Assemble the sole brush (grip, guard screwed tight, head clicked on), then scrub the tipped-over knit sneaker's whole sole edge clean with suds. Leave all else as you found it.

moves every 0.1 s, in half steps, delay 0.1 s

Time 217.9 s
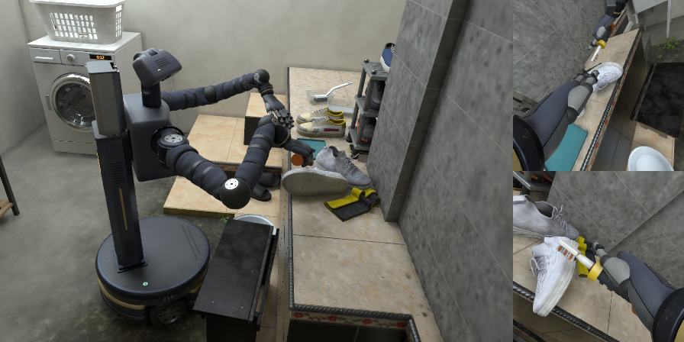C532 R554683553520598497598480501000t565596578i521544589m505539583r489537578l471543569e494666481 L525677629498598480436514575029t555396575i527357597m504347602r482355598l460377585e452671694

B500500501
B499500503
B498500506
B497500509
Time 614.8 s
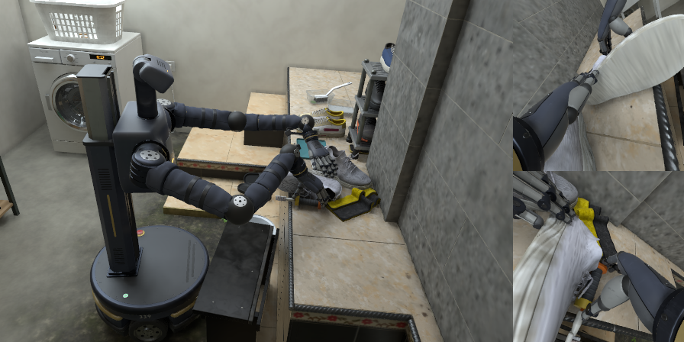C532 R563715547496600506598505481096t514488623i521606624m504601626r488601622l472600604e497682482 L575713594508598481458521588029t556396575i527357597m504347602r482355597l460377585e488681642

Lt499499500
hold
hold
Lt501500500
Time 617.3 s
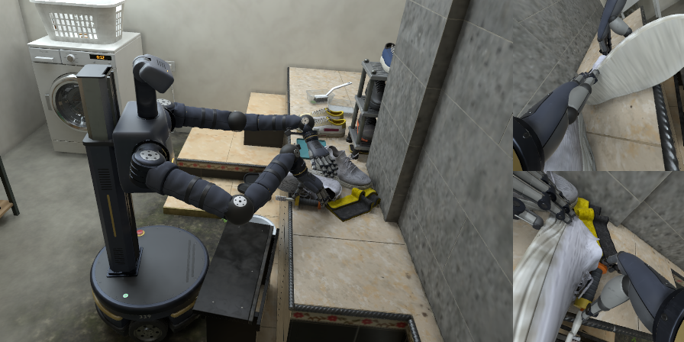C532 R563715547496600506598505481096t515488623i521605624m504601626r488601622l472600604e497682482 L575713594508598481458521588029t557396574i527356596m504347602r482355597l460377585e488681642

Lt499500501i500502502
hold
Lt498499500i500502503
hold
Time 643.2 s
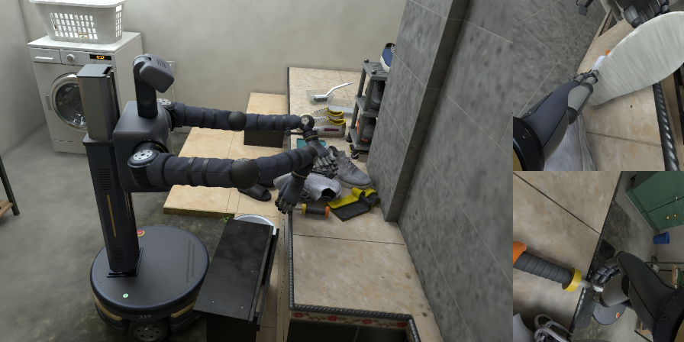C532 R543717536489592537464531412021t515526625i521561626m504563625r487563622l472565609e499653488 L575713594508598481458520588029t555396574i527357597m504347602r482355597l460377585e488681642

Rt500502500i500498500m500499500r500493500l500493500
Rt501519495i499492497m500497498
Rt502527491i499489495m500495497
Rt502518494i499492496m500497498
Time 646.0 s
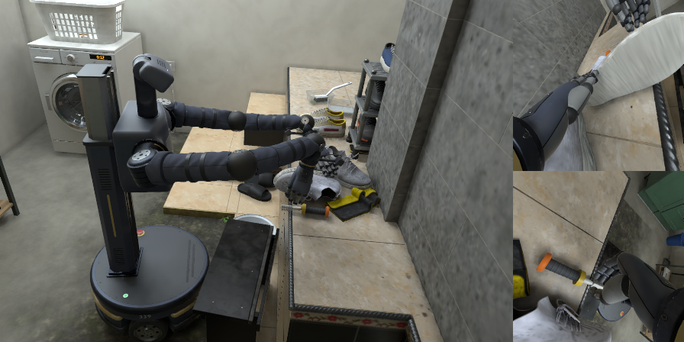C532 R554704535498589545472543414015t515533624i521562625m504563625r487563622l472564609e498645488 L575713594509598481458521588029t555396574i527357598m504347602r482355597l460377585e488680642

R559490498514494479500t500497501 Lt502500500i500505505
R555496497514494481500 Li501500500
R547502497511496482500e501506498 Lt499500500
R530508498507498490500e499506498 Lt499500500i501499498
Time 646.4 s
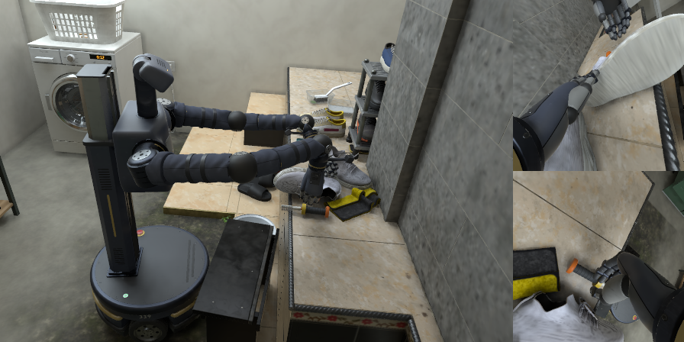C532 R567702535508584554483555418014t515533624i521562625m504562625r487563622l473564609e498647488 L575713594509598481458521588029t557396574i526358599m504347602r482355597l460377585e488680642

R510510501e499506498
R502510501e500502500 Lt499500500i500501500
R500504500 Lt501500500i500500499
Lt502500500i500500499
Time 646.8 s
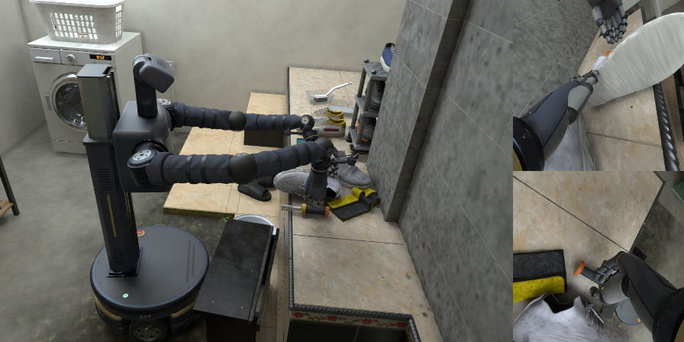C532 R569704535510582556485557419014t515532624i521562625m504562625r487563622l473564609e498648488 L575713594509598481458521588029t556396574i527357598m504347602r482355597l460377585e488681642

Li500500499
Lt499499500i501500498
Lt499500500i501500498
R502502501502500499500 Lt501500500i501500498
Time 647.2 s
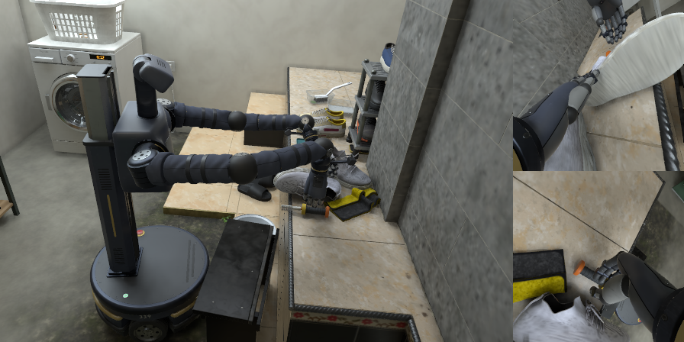C532 R569704535510582556485557419014t515532624i521562625m504562625r487563622l473564609e498648488 L575713594509598481458521588029t557396574i526357598m504347602r482355597l460377585e488680642

R505504505509500498500 Lt499500500i501500497
R509510513518498497500 Li501499496
R515516521528498496500 Li501501498
R518520524535496493500 Li500500497
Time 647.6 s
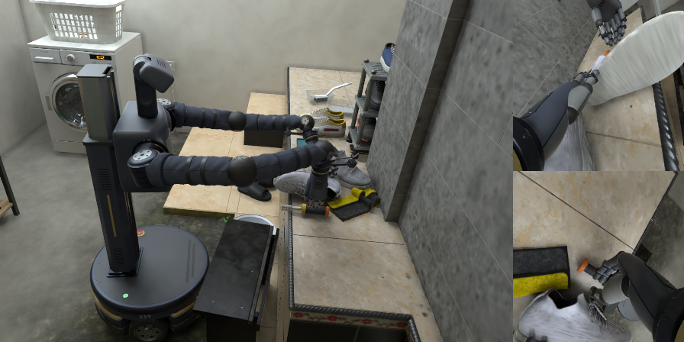C532 R571705537511576564487565425014t515532624i521562625m504562625r487563622l473564609e498650487 L575714594508598481458520588030t556396574i527356595m504347602r482355597l460377585e488681642

R518522524533498493500 Lt499499500i500501502
R513522518528498496500 Lt501500500i499501504
R507520510518498497500 Lt499499500
R502518501 Li500501502
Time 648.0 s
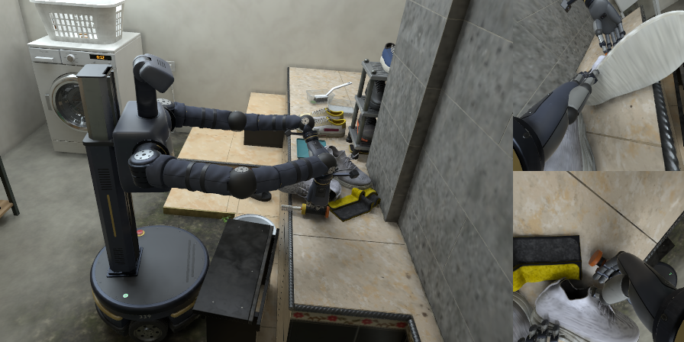C532 R574709543512559580491580441013t515532624i521562625m504560625r487563622l473564609e498657483 L575713594508598482458520589030t557396574i527356596m504347602r482355597l460377585e488680642

R498516491 Lt500500501i500501501
R498514485m500506502 Lt499500500
R496512476m500509503
R497510468m500511503 Lt495498500i500501501
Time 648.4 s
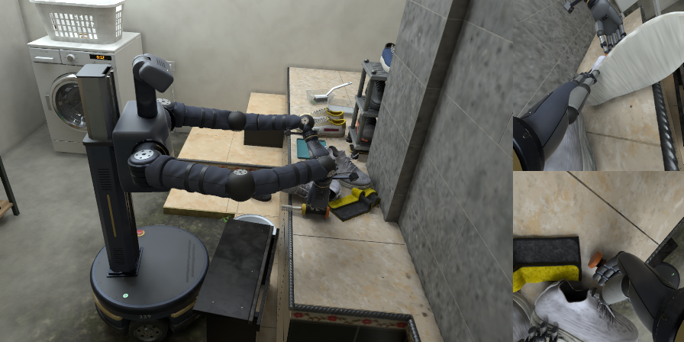C532 R574710541513558580491581442011t515532624i521562625m504555623r488561622l473564609e498659481 L575713594509598482458520588030t557397574i527356596m504347602r482355597l460377585e488680642

R495508465m500512504 Lt494498500
R495508467m500513504r500502500e492494479 Lt498499500i500501502
R495510465m500514504
R495510465m500514504 Lt504501500
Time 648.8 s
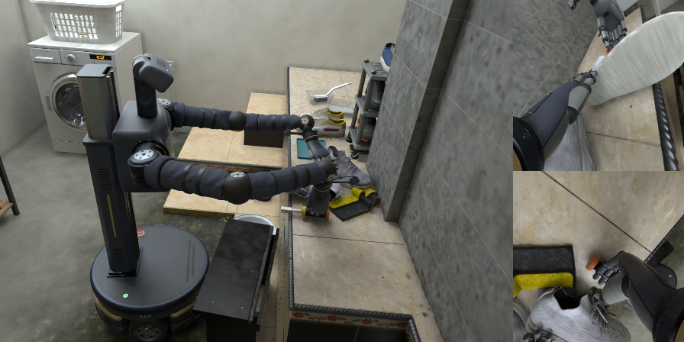C532 R573709534513558580491581442012t515532624i521562625m504557624r487562621l473564609e496658477 L575713594508598482458520588028t553395574i527356596m504347602r482355597l460377585e488680642

R495510465m500515504 Lt502501500i500501501
R495510465r500499500 Li501500500
R495510467m499515504 Lt498499500
R495510467 Lt500500501
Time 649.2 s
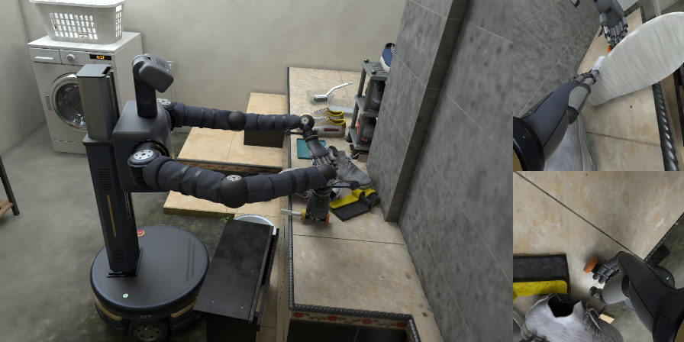C532 R571709527513558580491581442014t515532624i521562625m504561625r488563621l473564609e493658472 L575713594509598481458520588029t555396574i527356596m504347602r482355597l460377585e488680642

R495510467m500513504 Lt502501500
R495510467 Lt501500500i500501500
R495510465 Li499500500
R496510470m500510503 Li500501501
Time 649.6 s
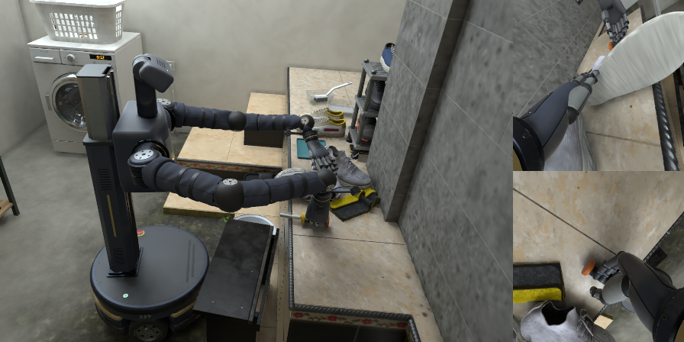C532 R570710520513558580491581443015t515532624i521562625m504564625r488562621l473564609e491659468 L575713594508598482458520588030t556396574i527356596m504347602r482355597l460377585e488680642

R497504480
R498496493m500509503
R501482498m500507503 Li500501501
R500470500
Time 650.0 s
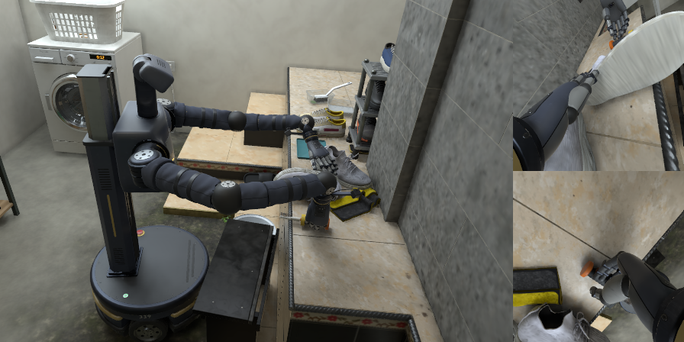C532 R570709516513558580491581442018t515532624i521562625m504568627r488562621l473564609e490659466 L575713594508598482458520589029t556396574i527356596m504347602r482355597l460377585e488680642

R499468502m500497499
R499476502m500492497 Li500501502
R500488500m500491497
hold
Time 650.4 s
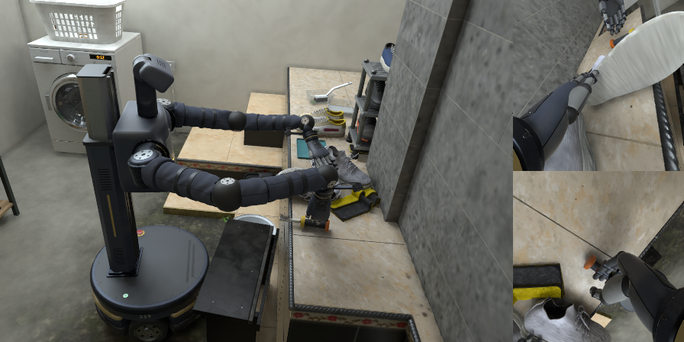C532 R570703516513558580491581442017t515532624i521562625m504566627r488562621l473564609e490656466 L575713594508598482458520589030t556396574i527356596m504347602r482355597l460377585e488680642

hold
hold
hold
Li499501501
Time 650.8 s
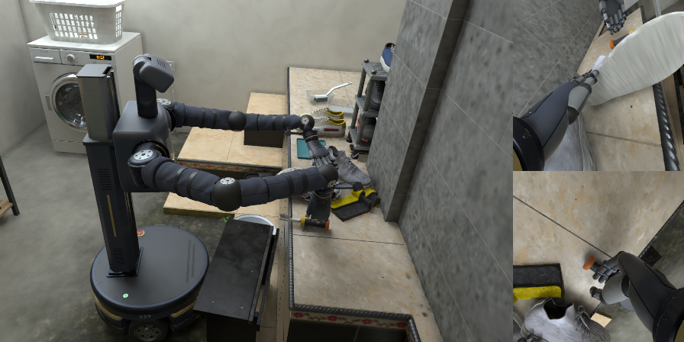C532 R570703516513558580491581442015t515532624i521562625m504562626r488562621l473564609e490656466 L575713594508598481458520588029t556396574i527356597m504347602r482355597l460377585e488680642

hold
Li500502501
Li500501500
Li500502500
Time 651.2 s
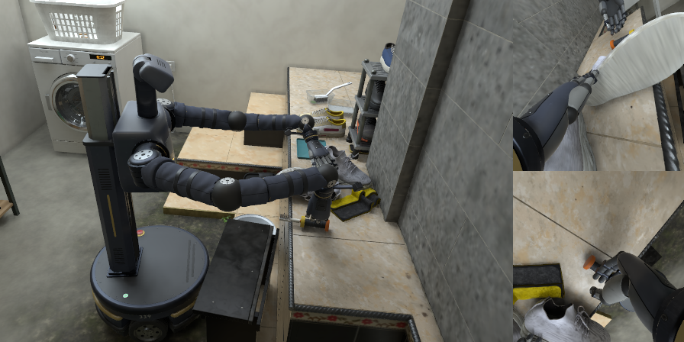C532 R570703516513558580491581442015t515532624i521562625m504562626r488562621l473564609e489656466 L575713594509598481458521588029t556396574i526357598m504347602r482355597l460377585e488680642

Li501501499
Li501500498
Li501502500
Rt500498500i500502500m500501500r500502500l500502500
R500500500498500501500t500490500i500510500m500510500r500510500l500510500 Li500502501
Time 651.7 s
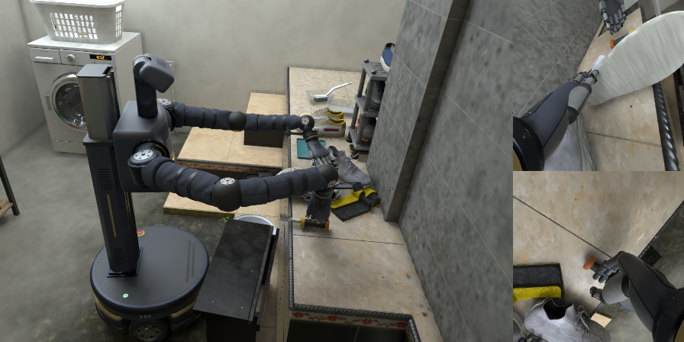C532 R570703516513558580491581442015t515532624i521562625m504562626r488562621l473564609e489656466 L575713594508598481458520588029t556396574i527357595m504347602r482355597l460377585e488680642

R498502499493500502500t500488500i500512500m500512500r500511500l500511500 Li501500500
R499504498485502502500t500490500r500510500l500509500
R499506498476502504500e508478521 Lt499500501i500501502
R497510497471502506500l500502500
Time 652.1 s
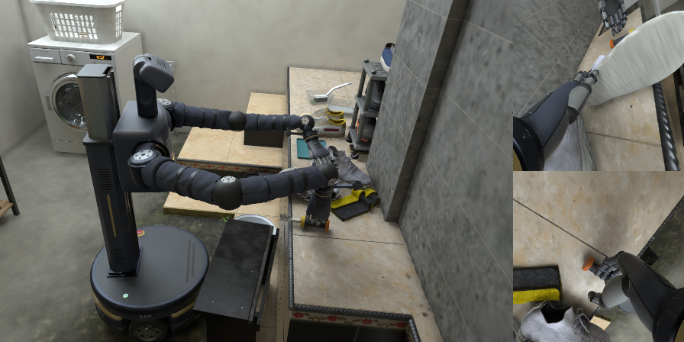C532 R570704516512563577490578438037t515521624i521573625m504573626r487573621l472575609e490655467 L575713594508598482458520589029t556396574i527357595m504347602r482355597l460377585e488680642

R497510497469502506500
R497512495469502506500 Lt501501500i500501502
R497510495469502506500 Li500501503
R497510497469502506500 Lt500501500i500502503
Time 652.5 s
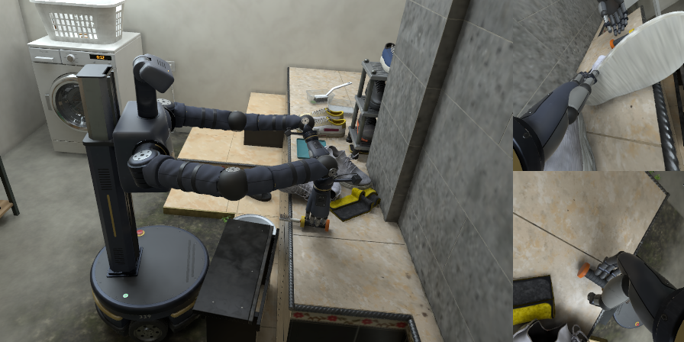C532 R569706514510579560486561422040t515519624i521574625m504574626r487575621l472577609e493651474 L575713594508598481458520588029t555396575i527357596m504347602r482355597l460377585e488681642

R497512497469502506500 Lt500499500i500502503
R496514499471502506500 Li500501502
R498516499474502505500 Li500501502
R499520504482500503500 Li500501502
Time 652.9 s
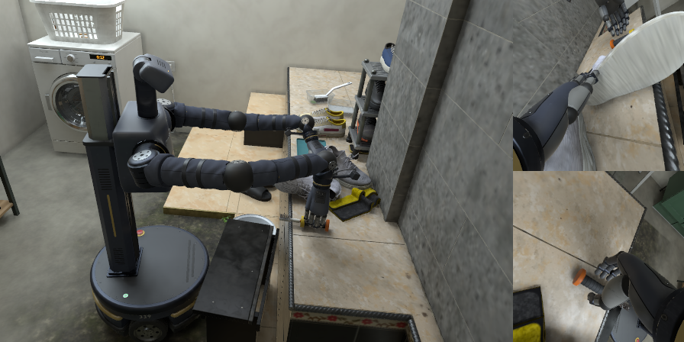C532 R568709513507591541483542411040t515519624i521574625m504574626r487575621l472577609e496650481 L575713594508598481458520588029t556396574i527357597m504347602r482355597l460377585e488681642

R500524506 Li500501501
R502526509 Li501500500
R502524507e504504507 Li500502502
R502518507
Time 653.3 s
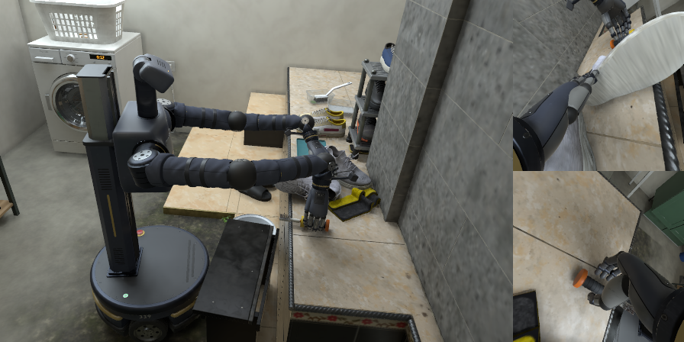C532 R568715514506594534482534408040t515519624i521574625m504574626r487575621l472577609e498652485 L575713594509598481458521588029t556396574i526357597m504347602r482355597l460377585e488681642

R501512504 Li501501500
R501508502
Li501500499
Li501500499
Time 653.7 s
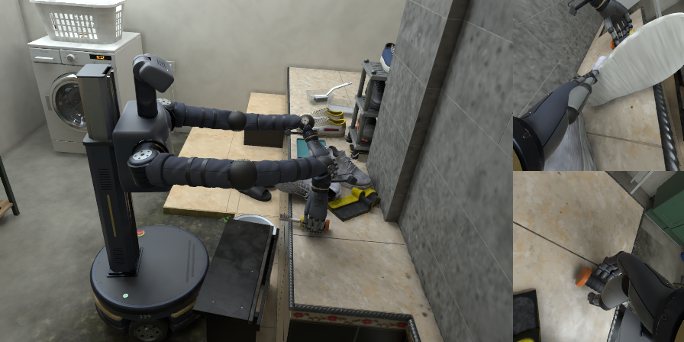C532 R568718514506594534482534408040t515519624i521574625m504574626r487575621l472577609e499652486 L575713594509598481458521588029t556396574i526357598m504347602r482355597l460377585e488680642

Rt500502500i500498500m500498500r500498500l500499500 Li501500499
Rt500511500i500490500m500489500r500490500l500490500 Li501500498
Rt500512500i500488500m500488500r500488500l500489500 Li501500498
Rt500503499i500498499m500499499r500493500l500493500 Li501500497
Rt501507498i500497499m500499499r500494500l500494500 Li501499497
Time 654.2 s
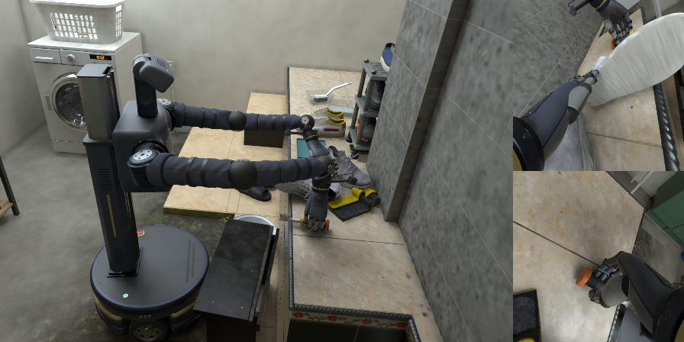C532 R568718515506594534482534408023t515527625i521566626m504566626r487567622l472569609e499652486 L575713594509598481458521588029t556396574i527357598m504347602r482355597l460377585e488680642

Rt501512496i500495498m500497498 Li501498496
Rt501513497r500498499 Li501500498
Ri500494498r500497499 Li500501501
Rt500510498 Li499502503
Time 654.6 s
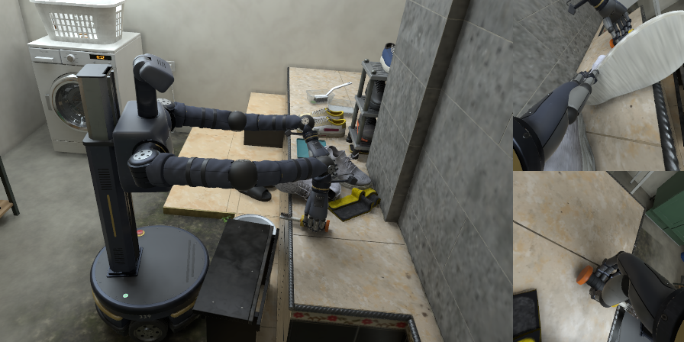C532 R568718515506594534482534408021t516530623i521566625m504565625r487563622l472563609e499652486 L575714594508598482458520588030t556396574i528356594m504347602r482355597l460377585e488680642

Rr501498499
Ri499494499r501498499 Li499502503
Li499501502
hold
